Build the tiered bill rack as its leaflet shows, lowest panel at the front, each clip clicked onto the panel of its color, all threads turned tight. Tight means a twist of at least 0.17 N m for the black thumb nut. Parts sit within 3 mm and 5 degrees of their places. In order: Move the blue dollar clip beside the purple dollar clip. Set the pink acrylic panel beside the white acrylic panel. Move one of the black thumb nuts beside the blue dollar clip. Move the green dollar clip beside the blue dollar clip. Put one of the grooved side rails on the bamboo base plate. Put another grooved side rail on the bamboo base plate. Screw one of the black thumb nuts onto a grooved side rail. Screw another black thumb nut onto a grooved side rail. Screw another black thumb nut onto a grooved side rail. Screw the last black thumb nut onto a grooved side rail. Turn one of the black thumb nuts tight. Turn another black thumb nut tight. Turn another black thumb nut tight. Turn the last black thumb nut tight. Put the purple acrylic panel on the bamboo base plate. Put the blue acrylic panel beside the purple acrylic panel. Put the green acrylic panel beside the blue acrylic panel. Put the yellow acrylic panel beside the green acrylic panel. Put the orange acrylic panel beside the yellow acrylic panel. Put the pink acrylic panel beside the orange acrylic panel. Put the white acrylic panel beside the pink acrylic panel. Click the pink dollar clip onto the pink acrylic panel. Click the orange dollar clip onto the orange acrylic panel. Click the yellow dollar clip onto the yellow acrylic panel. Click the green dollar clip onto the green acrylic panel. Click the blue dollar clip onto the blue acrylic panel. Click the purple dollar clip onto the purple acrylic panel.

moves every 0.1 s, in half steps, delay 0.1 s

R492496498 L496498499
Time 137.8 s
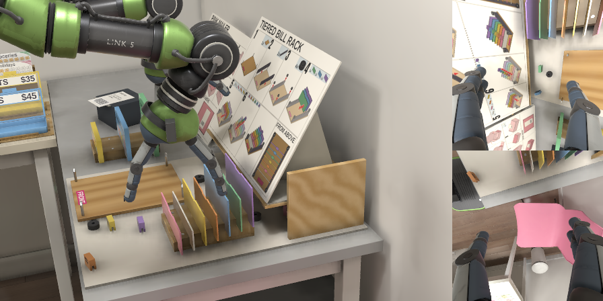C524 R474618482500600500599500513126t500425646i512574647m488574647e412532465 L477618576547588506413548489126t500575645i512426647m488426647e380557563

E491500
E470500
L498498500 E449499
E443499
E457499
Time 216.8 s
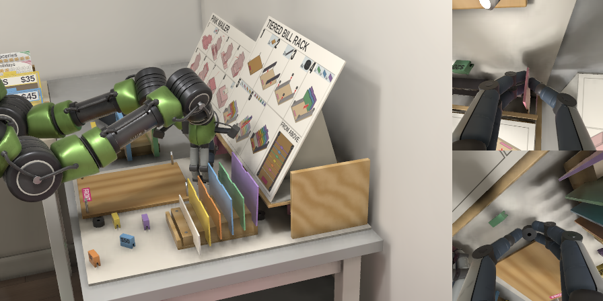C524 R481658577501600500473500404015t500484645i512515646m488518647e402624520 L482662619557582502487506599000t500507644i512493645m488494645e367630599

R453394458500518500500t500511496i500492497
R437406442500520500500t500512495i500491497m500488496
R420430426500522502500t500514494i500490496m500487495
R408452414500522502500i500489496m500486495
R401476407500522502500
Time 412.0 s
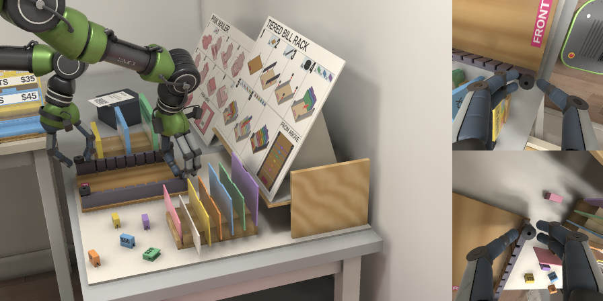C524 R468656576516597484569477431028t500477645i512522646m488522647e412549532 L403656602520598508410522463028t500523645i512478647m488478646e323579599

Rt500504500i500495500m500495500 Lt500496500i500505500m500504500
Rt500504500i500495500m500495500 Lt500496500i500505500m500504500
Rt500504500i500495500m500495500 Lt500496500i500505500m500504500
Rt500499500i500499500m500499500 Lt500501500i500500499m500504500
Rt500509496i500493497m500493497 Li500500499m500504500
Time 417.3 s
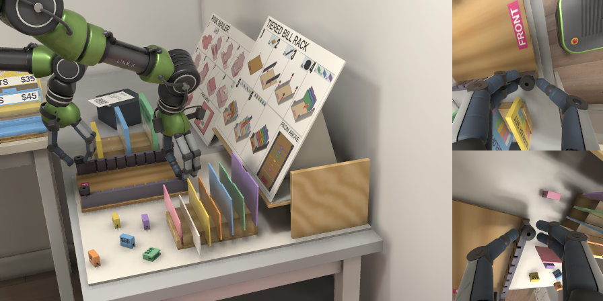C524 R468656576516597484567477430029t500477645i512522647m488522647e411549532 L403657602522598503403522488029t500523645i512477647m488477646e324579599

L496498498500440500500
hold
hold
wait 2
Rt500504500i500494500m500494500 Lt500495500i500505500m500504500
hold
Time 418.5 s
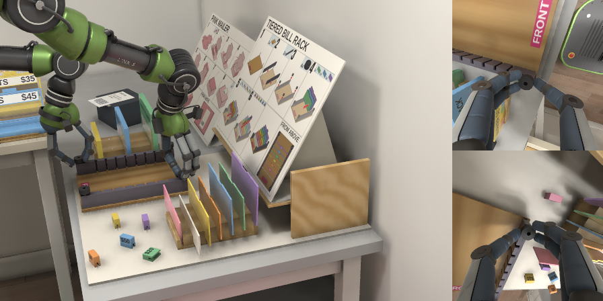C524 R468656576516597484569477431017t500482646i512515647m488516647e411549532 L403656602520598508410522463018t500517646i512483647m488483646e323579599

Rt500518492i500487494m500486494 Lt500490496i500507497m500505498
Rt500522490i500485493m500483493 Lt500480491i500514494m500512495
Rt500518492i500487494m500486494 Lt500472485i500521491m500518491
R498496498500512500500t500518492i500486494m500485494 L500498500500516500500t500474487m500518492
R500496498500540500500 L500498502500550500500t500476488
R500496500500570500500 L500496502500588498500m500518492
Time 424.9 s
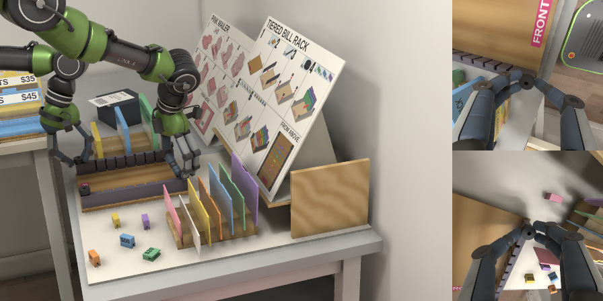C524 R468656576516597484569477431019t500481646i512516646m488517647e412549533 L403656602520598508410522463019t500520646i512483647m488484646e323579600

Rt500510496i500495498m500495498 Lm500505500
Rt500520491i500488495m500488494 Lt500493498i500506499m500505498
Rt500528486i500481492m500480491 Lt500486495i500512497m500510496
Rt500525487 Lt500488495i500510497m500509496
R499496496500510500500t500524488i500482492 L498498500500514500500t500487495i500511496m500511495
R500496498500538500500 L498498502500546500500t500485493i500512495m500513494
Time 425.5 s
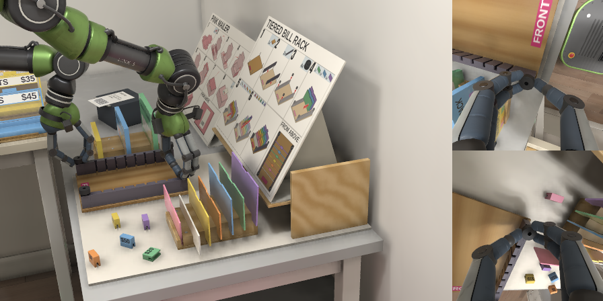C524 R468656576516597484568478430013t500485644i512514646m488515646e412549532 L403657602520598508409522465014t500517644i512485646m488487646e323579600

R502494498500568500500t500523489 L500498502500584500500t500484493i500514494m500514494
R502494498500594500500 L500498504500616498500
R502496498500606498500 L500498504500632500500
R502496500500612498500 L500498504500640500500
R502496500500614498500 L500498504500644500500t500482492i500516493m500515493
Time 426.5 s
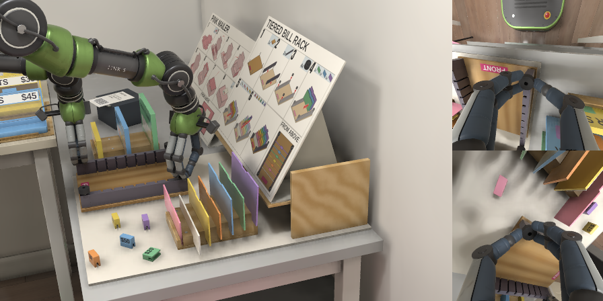C524 R469656576486597483438478425013t500485644i512514646m488515646e403558528 L404657603500597477496523597013t500516644i512485646m488487646e320579599

R498496500500524500500 L502498498500604498500t500479490i500519492m500518492
L500498498500564498500t500485494i500514494m500514494
hold
Rt500521490 L498496500
Rt500518493i500485494m500484494
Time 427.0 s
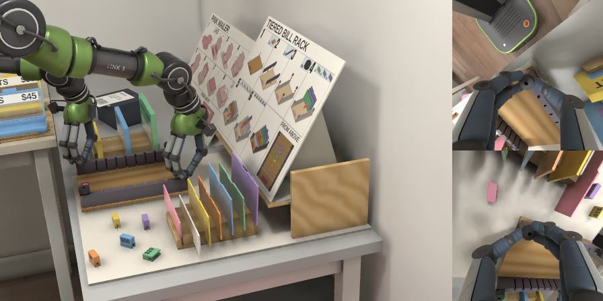C524 R469656576484597484431478432013t500485644i512514646m488515646e403558528 L404657603490597480542523588013t500517644i512485646m488487646e318579599

Rt500515494i500487495m500486495 Lm500513495
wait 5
Rt500511496i500491497m500491497 Lt500490496i500510496m500509496
Rt500502499i500498499m500498499 Lt500498499i500502499m500502499
Rt500499500i500501500m500501500 Lt500501500i500499500m500499500
Rt500498500i500502500m500502500 Lt500502500i500498500m500497500
Rt500497500i500503500m500503500 Lt500503500i500497500m500496500
Rt500496500i500504500m500504500 Lt500503500i500496500m500496500
Lt500503500i500496500
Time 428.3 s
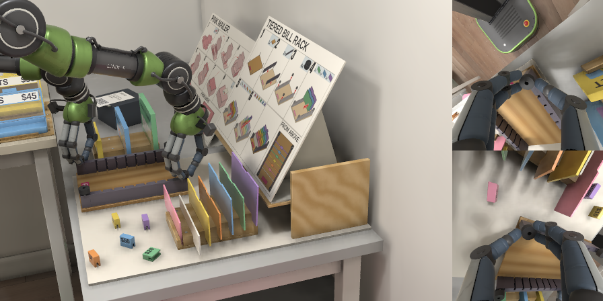C524 R469656576484597484431477432021t500480645i512518646m488519646e403558528 L404656603490597479542523588021t500521644i512482646m488483646e318579599

Rt500498500 Lt500501500m500495500
Rt500499500i500502500m500502500 Li500498500
Rt500499500i500502500 Lt500501501i500498500m500496500
R498498498500490500500t500498500i500502500 L498500500502490500500
R496498500500464500500 L496500500500456500500
R496498500500436500500 L494500499500420500500
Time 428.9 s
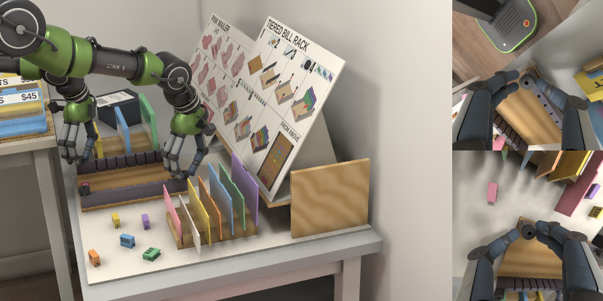C524 R469656576484597484433477429028t500477645i512522646m488522646e403558528 L404657603491597479538523590028t500523645i512478646m488478647e318579599

R494498501500410500500 L492498499500386500500
R494498501500394500500 L494498497502368500500
R494498499502388500500 L494498497502360502500
R494498499502386500500 L494500497502358502500
R494498497502384500500 L494500497500356502500
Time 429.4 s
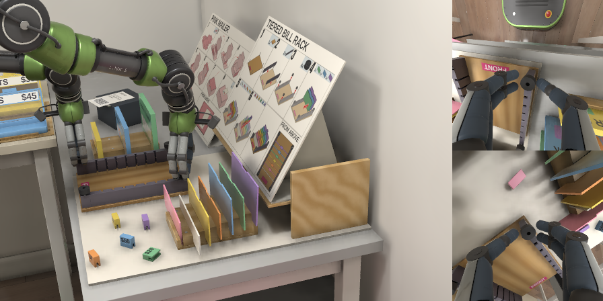C524 R469656576499597477495477403029t500476645i512522646m488522646e406556529 L404657603510597480454523586029t500523646i512478646m488478647e322579599

R494496499502386500500 L495498495500356500500
R492496497502396500500 L495498495500356500500
R494496497500414500500 L497498496502360502500
R494496497500446500500 L497498496500372502500
R496496498 L499498496500394502500
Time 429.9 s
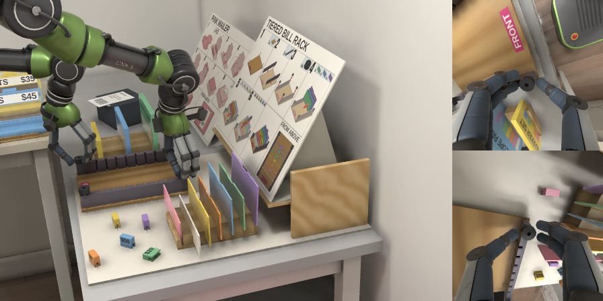C524 R468656576515597483565477427029t500476645i512522646m488522646e412549532 L403657602522597500403522500029t500523646i512478646m488478647e324579599

L498500498500432500500
hold
hold
L498498500
hold
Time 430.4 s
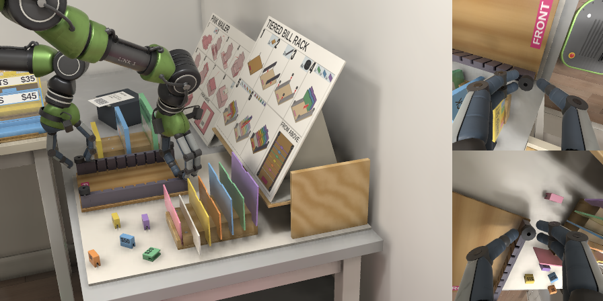C524 R468656576516597484569478431029t500476645i512522646m488522646e412548533 L403657602520598508410522463029t500523646i512478646m488478647e323579599

Rt500504500i500495500m500495500 Lt500495500i500505500m500505500
hold
Lt500495500m500505500
Rt500504500i500495500m500495500 Lt500495500i500505500m500505500
Rt500504500i500495500m500495500 Lt500495500i500505500m500505500
Rm500495500 Lt500500499m500501500
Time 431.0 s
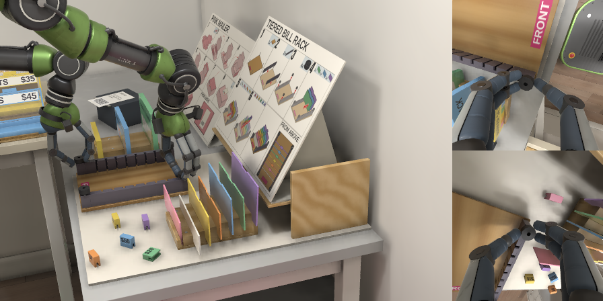C524 R468656576516597484569478431019t500481645i512516647m488517647e412548533 L403657602521598508410522463018t500518646i512483647m488482647e323579599

Rt500498500i500495500m500500499 Lt500497499i500501500m500502499
Rt500506498i500495498m500494498 Lt500487495i500508497m500510496
Rt500516493i500488495m500487494 Lt500478490i500515493m500517493
Rt500523490i500485493m500482493 Lt500477489i500517493m500519493
R496496498500508500500t500518492i500488494m500485494 L498498500500510500500i500516493m500519492
R498496498500534500500i500488495 L500498500500542500500
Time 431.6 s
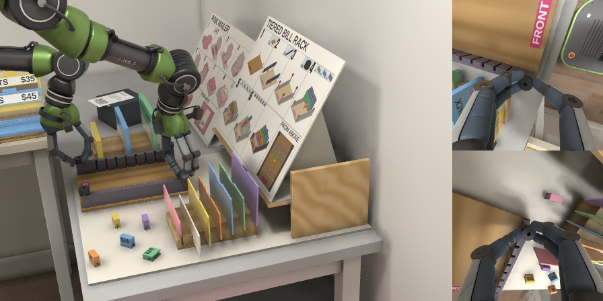C524 R468656576515597484568478430013t500484644i512513646m488515646e412549533 L403657602520598508409522464013t500515644i512486646m488484646e323579599

R500496500500566500500 L500498502500578500500i500516493
R502496500500592500500 L500498504500608500500
R502496500500606500500i500487494m500485494 L500498504500626498500t500477489i500518493m500520492
R500496500500612498500t500519491i500485493m500483493 L500498504500636500500t500476488i500518492m500521491
R500496500500614498500t500521490i500482492m500481492 L502496502500640500500
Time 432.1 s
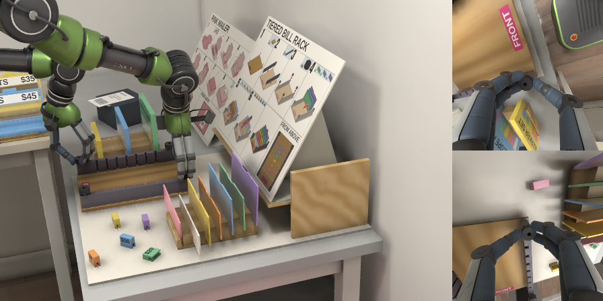C524 R469656576502597477512477403013t500484644i512513646m488515646e407554529 L403657603521597491410523537013t500515644i512486646m488485646e323579599

R500496500500614498500t500523489i500481491m500479491 L502498502500640500500i500518492
R500496500500612498500 L504498502500636498500m500520491
R500496500500604498500 L504496502500626498500
R500498500500586498500 L504496500502604498500
R500498500500554498500 L502496500502566498500
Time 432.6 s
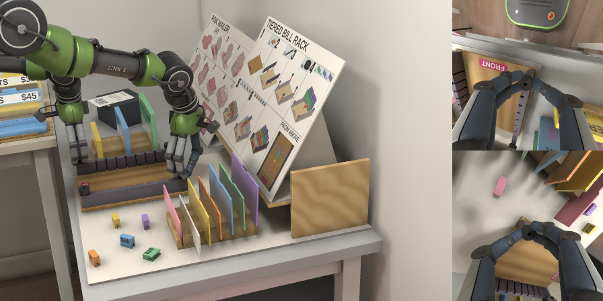C524 R469656575485597482439477424013t500484644i512513646m488515646e403558528 L404657603503597477480523595013t500515644i512486646m488485646e321579599

R498496502
hold
R496496500500502500500 L500498498
hold
hold
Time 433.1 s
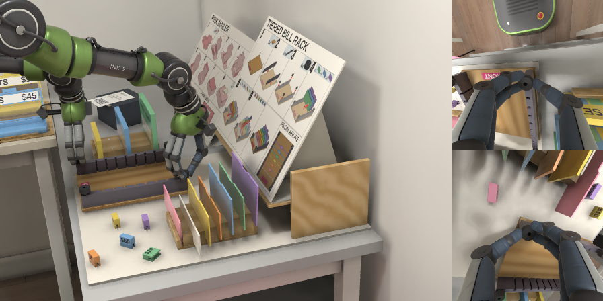C524 R469656576484598485430478432013t500484644i512513646m488515646e403558528 L404657603501598478493522597013t500515644i512486646m488485646e320579599

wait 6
Rt500516493i500487494m500486494 Lt500483492i500514494m500514494
Rt500505499i500496499m500496499 Lt500495499i500504499m500504499
Rt500499500i500501500m500501500 Lt500501500i500499500m500499500
Rt500498500i500502500m500502500 Lt500502500i500498500m500498500
Rt500497500i500503500m500503500 Lt500503500i500497500m500497500
Rt500497500i500504500m500504500 Lt500504500i500495500m500495500
Lt500505500i500494500m500494500
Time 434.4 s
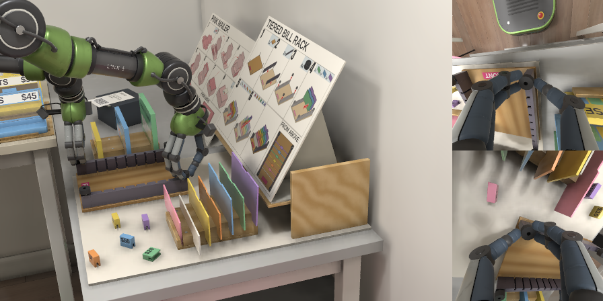C524 R469656576484597485430478432020t500480645i512517646m488518647e403558528 L404657603501597478493522597021t500519645i512482647m488481647e320579599

Rt500499499i500503499 Li500494500m500496500
Ri500504500m500502500 Li500497500
Rt500499500m500502500
R498498498500492500500t500498501 L496498500500494500500
R498498500500468500500 L496498500500468500500
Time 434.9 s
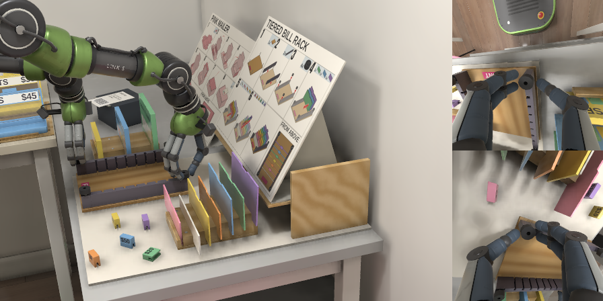C524 R469656576484597484431478432025t500479644i512521646m488521647e403558528 L404657603501597478493522597029t500523645i512477647m488478647e320579599

R496498500500438500500i500501500m500501500 L494498497500438500500
R494498501500412500500t500499501 L494500497500412500500
R494498501500396500500 L494500497500396500500
R494498501502388500500i500501500 L496500498500388500500
R494498499502384500500 L497498496500386500500
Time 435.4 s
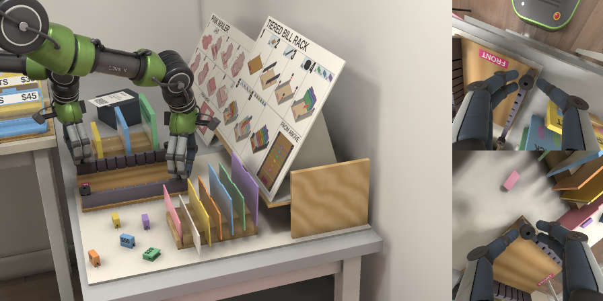C524 R469656576494597477477477406029t500477646i512522646m488522647e404557528 L403657603513597481443523579029t500523645i512477647m488478647e321579599

R494496497502384500500 L497498496500386502500
R494496497502386500500 L495498495500388502500
R494496497500396500500 L497498496500396502500
R494496497500412500500 L497498496502412500500
R494496497500444500500 L498498498502444500500
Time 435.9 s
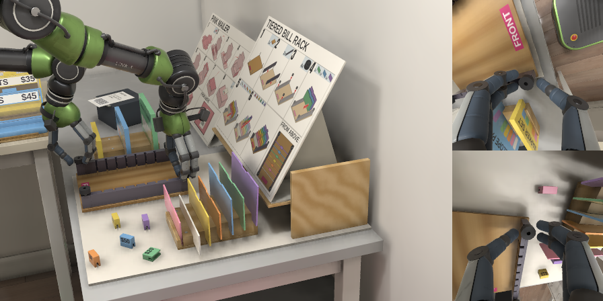C524 R468656576513597481555477420029t500476646i512523646m488522647e410552531 L403657602522598497403522511029t500523645i512477647m488478647e323579599

L498500500500472500500
R496496498500492500500
hold
hold
hold
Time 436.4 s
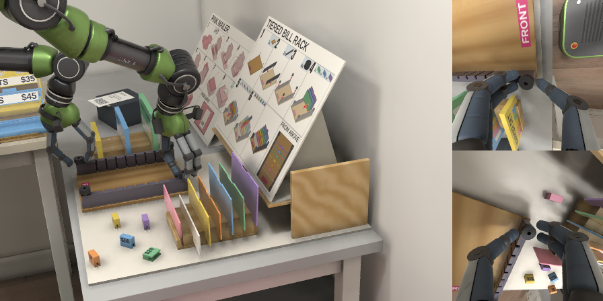C524 R468656576516597484569477431029t500476646i512523646m488522647e412548533 L403657602522598501403522492029t500523645i512477647m488478647e324579599

Rt500505500i500496500m500495500 Lt500496500i500505500m500505500
hold
Rt500505500i500496500m500495500 Li500505500m500505500
Rt500505500i500496500m500494500 Lt500496500i500505500m500505500
Rt500506500i500496500m500495500 Lt500496500i500505500m500505500
Rt500501500i500496500m500494500 Li500505500m500505500
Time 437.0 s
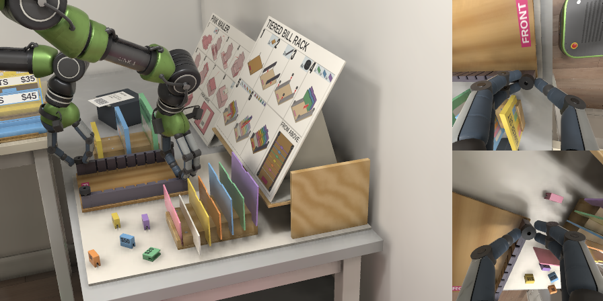C524 R468656576516597484569477431019t500482646i512518646m488517647e412548533 L403657602522598501403522493019t500519645i512483647m488483647e324579599

Rt500500499i500495500m500499499 Lt500501500i500501500m500501500
Rt500508497i500496499m500494498 Lt500490496i500508497m500508497
Rt500519492i500489495m500487494 Lt500481491i500516493m500515493
Rt500527487i500483492m500480491 Lt500474487i500521491m500520491
R496496498500506500500t500524488i500485493m500482492 L498498500500506500500t500476488
R498496498500532500500t500522489 L498496500500528500500
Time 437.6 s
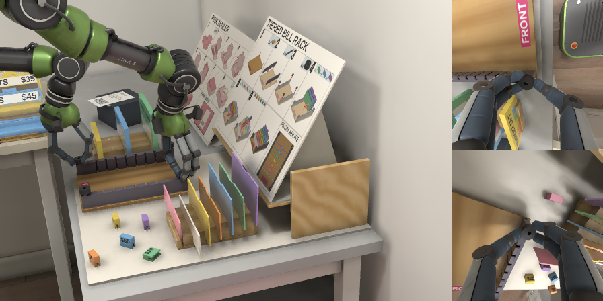C524 R468656576516597484569477431014t500484645i512515646m488515647e412548533 L403657602522598501403522493013t500516644i512485646m488486646e324579599

R500496498500562500500t500521490i500484493 L498496500500552500500i500520491
R502496500500590498500 L498496500500574500500t500478489
R502494500500604498500 L498498502500586500500
R502496500500612498500 L498498502500586500500
R502496500500614498500 L498498502500576500500
